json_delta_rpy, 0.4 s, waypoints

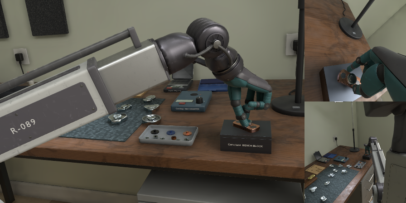R 506 -469 65, 0 1 -100, 81 -58 0, 2, tips -1 32 122, 31 62 122, 7 37 87, -9 32 79, -18 32 70. Base. Camera -171 -635 348, 81 50 -31, 49 -86 -10

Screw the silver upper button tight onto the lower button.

{"arm": {"position": {"x": -0.6, "y": -0.5, "z": 0.4}, "rotation": {"roll": 0.0, "pitch": 0.1, "yaw": -0.5}, "grip": 0.00, "thumb": {"thumb_x": 12.0, "thumb_y": 9.6, "thumb_z": -1.2}, "index": {"index_x": -7.0, "index_y": -11.1, "index_z": -2.3}, "middle": {"middle_x": 0.0, "middle_y": -0.1, "middle_z": 0.0}, "little": {"little_x": 0.2, "little_y": 0.2, "little_z": -0.7}}, "base": {"forward": 0.5, "left": -0.2, "turn_left": 0.0}}
